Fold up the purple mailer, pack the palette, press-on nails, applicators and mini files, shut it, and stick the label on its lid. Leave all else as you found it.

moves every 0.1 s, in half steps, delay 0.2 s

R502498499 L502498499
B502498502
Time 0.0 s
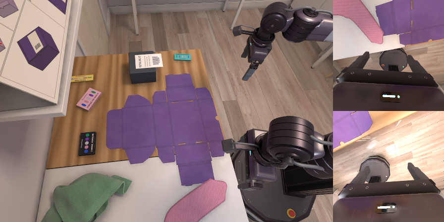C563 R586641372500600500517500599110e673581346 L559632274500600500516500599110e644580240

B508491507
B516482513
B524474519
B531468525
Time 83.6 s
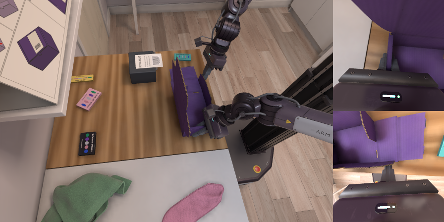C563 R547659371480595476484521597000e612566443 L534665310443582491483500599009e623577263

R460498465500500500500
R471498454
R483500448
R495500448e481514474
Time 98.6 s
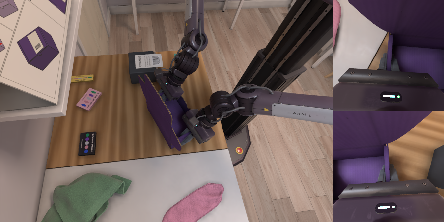C563 R497666342452583473452500587009e530571431 L521665301450582472451500587009e618577284

hold
R501498502e497504504 Le501506497
Re497510506 Le503512496
Re496514509 Le503516494
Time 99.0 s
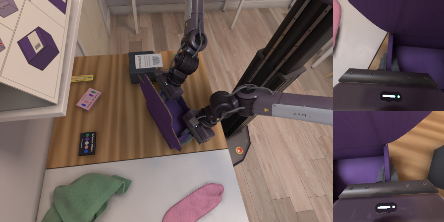C563 R497666342452583473452500588009e529571431 L520665300450582472451500587009e618577284

Re497516511 Le504520491
Re495520512 Le504524491
Re493524513 Le506528490
Re492526515 L501498502e506532490
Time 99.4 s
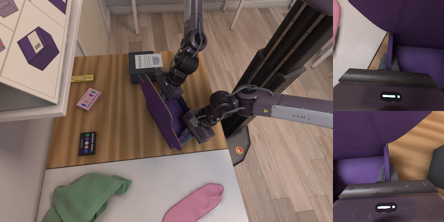C563 R497666342452583473452500588009e529574433 L521665301450582472451500587009e619580283

Re492528515 Le505534488
Re492530515 Le505534488
Re493530513 Le505536488
Re493530513 L502498499e502536487
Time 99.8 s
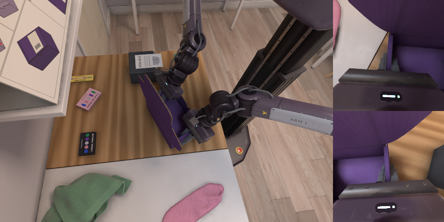C563 R497666342452583473452500587009e527580437 L521665301450582472451500587009e621587280

Re493530513 Le501536488
Re495530512 Le499536489
Re494530510 Le499536489
Re494532510 Le496536488
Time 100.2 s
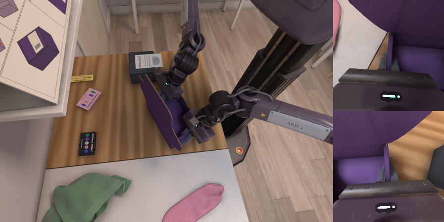C563 R497666342452583473452500587009e526587440 L521665301450582472451500587009e622595278

Re496530509 Le494534489
Re497524506 Le495528491
Re496520505 Le494524494
Re497516504 L501502502e493520495
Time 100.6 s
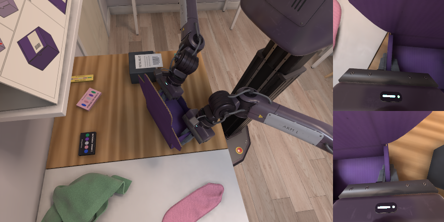C563 R497665342452583473452500588009e524593442 L521665301450582472452500587009e621602275

Le494514497
R502500499
hold
hold
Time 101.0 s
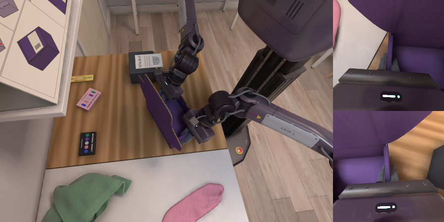C563 R497666342452583473452500587009e524597443 L520665301450582472451500587009e621607274

L503500501
hold
hold
R503500501500500500517 L503500501500500500517
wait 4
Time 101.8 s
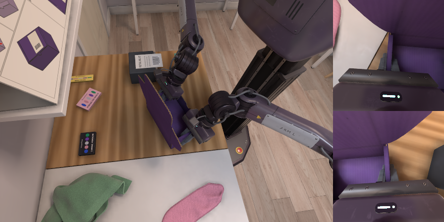C563 R497666342452583473451500587013e524597443 L521665301450582472451500587009e621607273

hold
hold
hold
R507488505 L506488503
R522464511 L520464512
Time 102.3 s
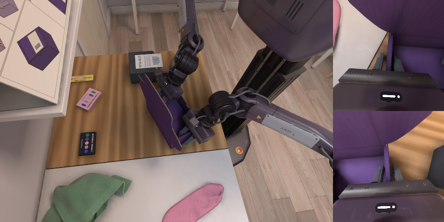C563 R497666342452584473452500587026e524597443 L521665301450582472451500587026e621607273

R529448516 L533448519
R530448518 L535448518
R528452514 L528452519e496522534
R527454513 L523454522500500500500e548540606
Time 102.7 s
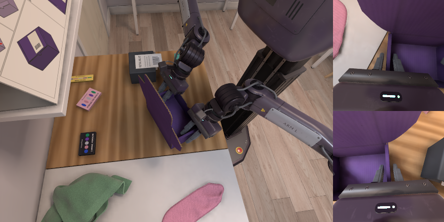C563 R502658345452583473451500587026e522594445 L525657303450582472452500588026e619606271

R514462522500500500540 L527466508497504499504e581524616
R487474534500500500540 L525484491497510499500e574494549
R465486541500500500540e552474572 L516496487498518501500e558476485
R456488544501500502540e551464570 L510498485498522501500e551466459
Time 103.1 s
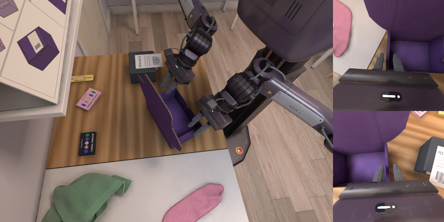C563 R505649349452583473451501587026e515589446 L531649306449582474454500589026e627610287

R453488544499500503540e542462557 L510498485498522501500e548458449
R451490544500500500540e527462542 L513498486498522501500e546454446
R440486541500500500540e515472528 L514498488498526501500
R423486535500500500528e508490511 L515498485499530503500
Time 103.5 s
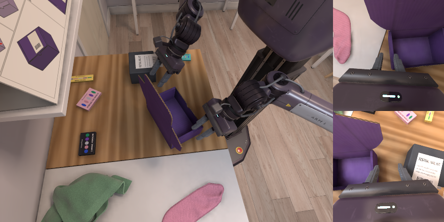C563 R495646359451583473452500587062e526582461 L533649303445582481469501595030e638604280

R411490521e500512491 L517498484499534503500
R406494498e489538467 L519498485498536501500
R407496475500494500500e480548454 L519498485498534501500
R410498460497482504500 L518500483500534500500
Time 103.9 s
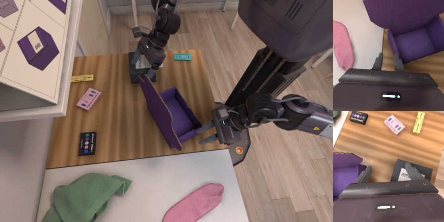C563 R477644365451583473452500588097e527579464 L536648299441581493492503600030e649591269

R419502446494472506500 L518500483499536498500
R431508435492468507500 L519500485497536499500
R443510424493468508500 L519498485498534501500
R454512416491468509500 L518498483498534501500
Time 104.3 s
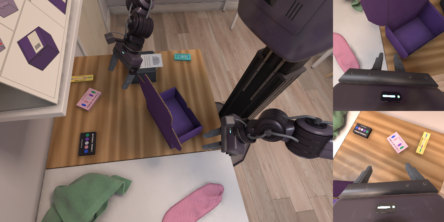C563 R458645355455581463439502579097e522587454 L539648295442581507518504598030e650578257

R465514410490468507500 L518498483498534501500
R473518408492468507500 L520498482498534501500
R475518407493468508500 L517498482498534501500
R475518407493468508500 L516498483498534501500
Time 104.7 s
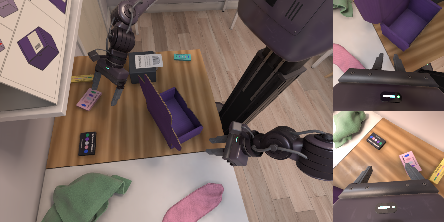C563 R448648336461576448422503562097e515593440 L543648291445581521543506590030e647566248

R476518409492468507500 L518498483498532501500
R479516414492470507500 L517498484498530501500
R485512433494476506500 L514498488497524499500
R492506464497486504500 L508498493499514498500
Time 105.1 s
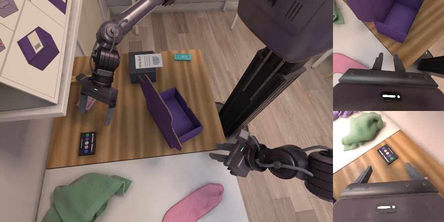C563 R442652315472571436409502541097e507596423 L547648287452581534564507576030e643556242

R498502488 L506498499500506500500
R502500499
R499498503
L501498502
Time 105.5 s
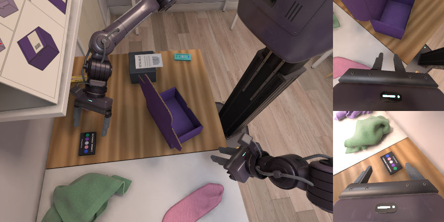C563 R440654307477570432405500533097e504595413 L548648285455581538571507570030e642553240

hold
R496510493
R482536475498502501500
R476552463
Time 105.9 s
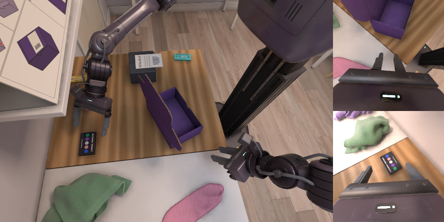C563 R440654307477570432406500533097e504594413 L548647286455581538571507570030e642553240

R481548465500502500500
R490534473
R496520484
R499510494
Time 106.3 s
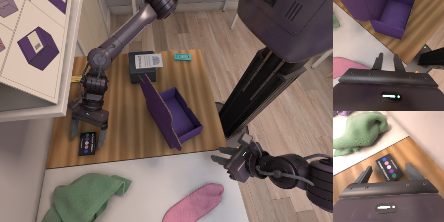C563 R435665299476569432406501534097e502593400 L548648285455581538571507570030e642553240

hold
hold
hold
R501500502500500500467
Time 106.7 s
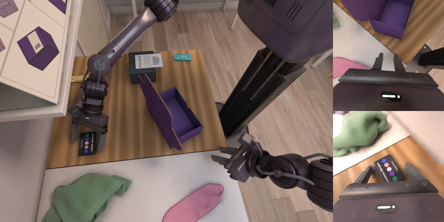C563 R435667298476569432406500534097e502593395 L548647286455581538571507570030e642553240

hold
R501500502500500500500
hold
hold
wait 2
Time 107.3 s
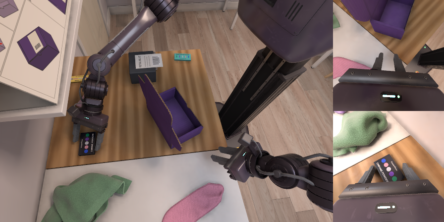C563 R434667298475569432406500534073e502592395 L548647286455581538571507570030e642553240

hold
hold
hold
R504500503500500500494
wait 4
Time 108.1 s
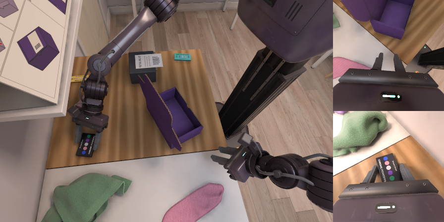C563 R435667298475569432406500534064e502593395 L548647286455581538571507570030e642553240

R501500502500500500494
hold
R501500502500500500494
hold
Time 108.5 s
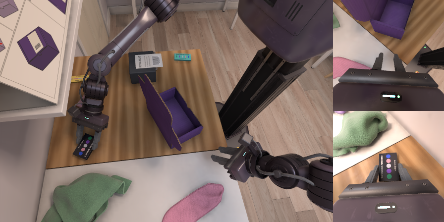C563 R435667297475569432406500534054e502593395 L548647286455581538571507570030e642553240

hold
R502492504
R501480506
R504462512
R510450522
R509450525
R504466516
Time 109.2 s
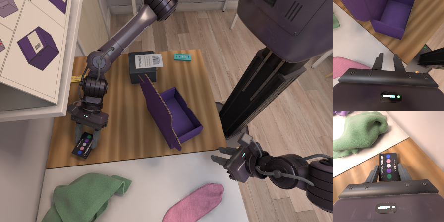C563 R435663298475569432406500534054e502593399 L548648285455581538571507570030e642553240

R503486505
hold
R501498502
hold
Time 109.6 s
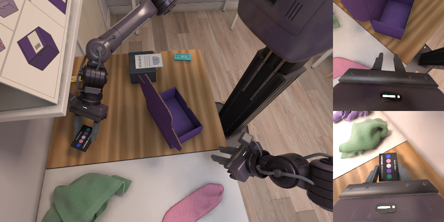C563 R436656302475569432406500534054e502594405 L548647286455581538571507570030e642553240

hold
hold
hold
R502498504
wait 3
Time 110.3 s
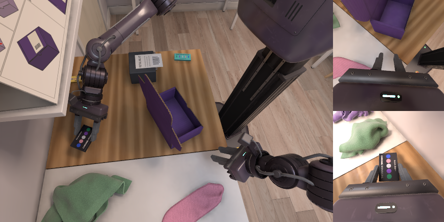C563 R436656302475569432406500534054e502594405 L548648286455581538571507570030e642553240

R522490540e505504547 L503498501498508501500
R541482580 L503498501498514501500
R549480599 L505496504500516500500
R550480596 L505496504500516500500
R549482594 L502498499498516501500
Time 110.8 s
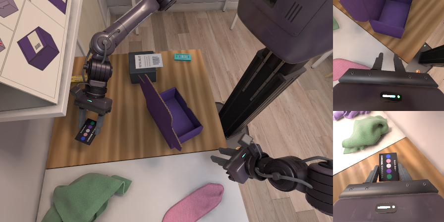C563 R440654310475569432406500534054e504595417 L548648285457581540575508566030e642554240

R548482592 L502500499498514501500
R548482592 L502500499500514500500
R548482592 L502498499499514498500
R549482594500502500500 L503498501497510499500
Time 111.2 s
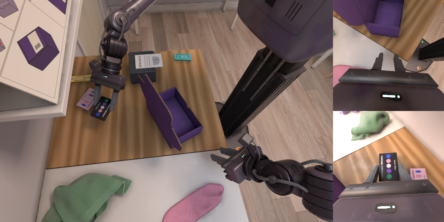C563 R451650331475569432406500534054e512592439 L548647285461581544582508557030e641558241

R549482592501506497500 L503498501
R556482588504514495500
R564484581510522493500
R576486568510524493500e508394553
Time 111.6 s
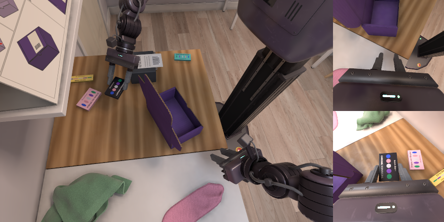C563 R462646351474570433407500536054e520580459 L548647285465582546586508550030e640561241

R586488554510524493500
R595490528510526493500
R598492500509526491500
R587496464510526490500e529582491
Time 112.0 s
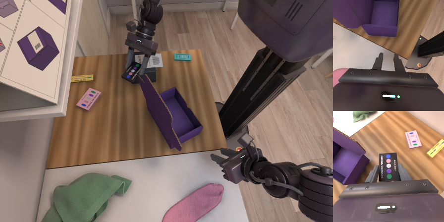C563 R478643367467576443415502552054e523557471 L548647285465582546586508550030e640561241

R572496436511526492500
R559494416510524493500
R549496410510524493500
R545496407510524493500
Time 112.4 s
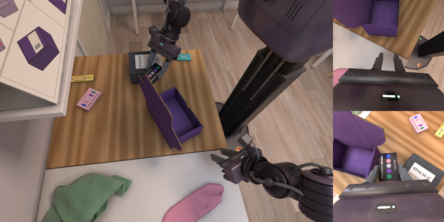C563 R496642360463582457427503569054e528570469 L548647285465582546586508551030e640561241

R545498407510524493500
R547498406509524491500
R546500412509524491500e499566364
R532528442506516494500e483528414
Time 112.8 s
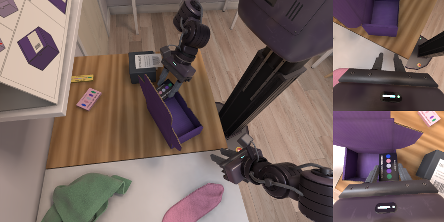C563 R507641339461587470442502581054e533600445 L548647285465582546586508551030e640561241

R514562476
R505584497
R504584503
R502568504
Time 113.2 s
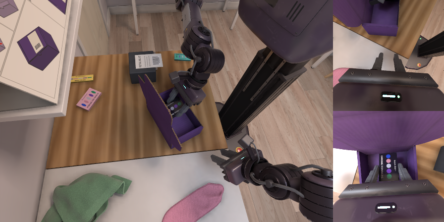C563 R514648325461590479452499588054e527607426 L548647285465582546586508551030e640561241

R501548502
R501530502
R502518504500500500514
R500512504
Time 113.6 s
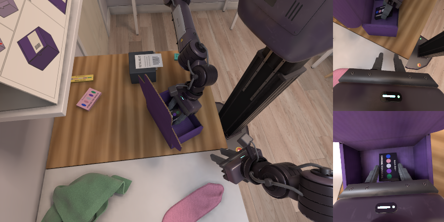C563 R514663325461590479452500588055e517602424 L548647285465582546586508551030e640561241

hold
hold
hold
hold
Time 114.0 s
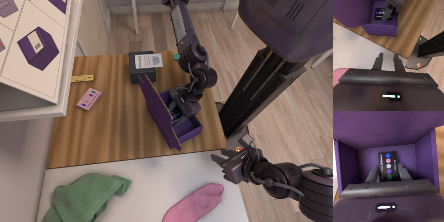C563 R514665325461589478452500588054e515601423 L548647285465582546586508551030e640561241

L502498504
hold
hold
hold
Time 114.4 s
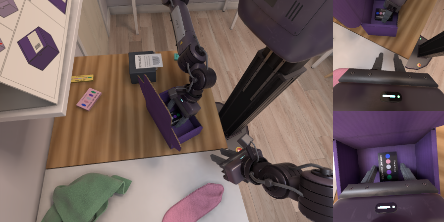C563 R514665325461590479452500588069e515601424 L548647285465582546586508551030e640561241

R504476503
R505450504
R507428510
R506420520
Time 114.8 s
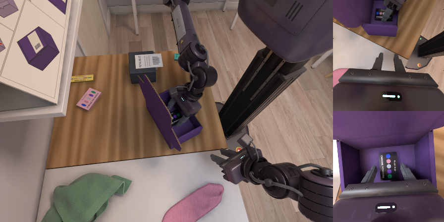C563 R514662325461590479451500587069e516602424 L548647285465582546586508551030e640561241

R486434546500500500500
R466456571500500500513
R452478580
R445490580
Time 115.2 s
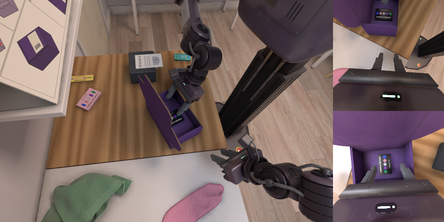C563 R513647332462590478451500587069e527605431 L548647285465582546586508551030e640561241

R443494576
R442494574
R440494573
R433492570501500502500e612528446
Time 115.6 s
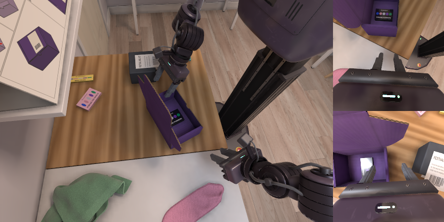C563 R501645349462590478451500587081e544603446 L548647285465582546586508551030e640561241

R422494558499496503500e585540404
R413496540496490505500e544542383
R408498515491480509500e491536396
R409498495490474510500e445526432
